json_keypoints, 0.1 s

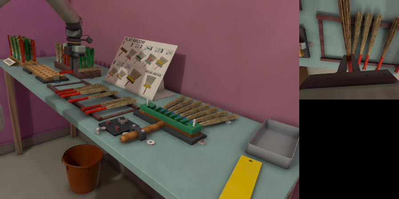R 279 572 112, -3 -2 -100, 76 -65 0, 12. Camera 513 -521 373, 13 93 -34, 99 -11 8
{"arm": {"points": [282.7, 574.9, 232.2, 267.1, 582.5, 112.3, 291.7, 561.4, 112.2]}}

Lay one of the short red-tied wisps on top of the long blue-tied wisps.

{"arm": {"points": [321.9, 541.3, 231.8, 311.1, 544.6, 111.9, 326.3, 531.6, 111.9]}}
